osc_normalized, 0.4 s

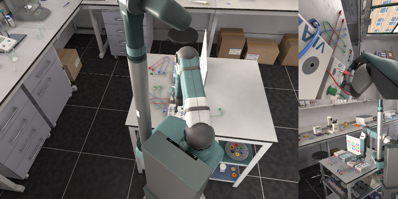R 469 377 80, 72 0 -69, 5 100 6, 1, tips 19 35 106, 19 57 109, 7 45 63. Base. Camera -366 -159 1173, 46 45 -76, 66 -75 -5

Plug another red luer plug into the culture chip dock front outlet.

[0.008, -0.005, -0.030, -0.001, -0.016, 0.004, 1.00, 0.000, 0.000, 0.000, 0.000, 0.000, 0.000, 0.000, 0.000, 0.000, 0.000, 0.000, 0.000]
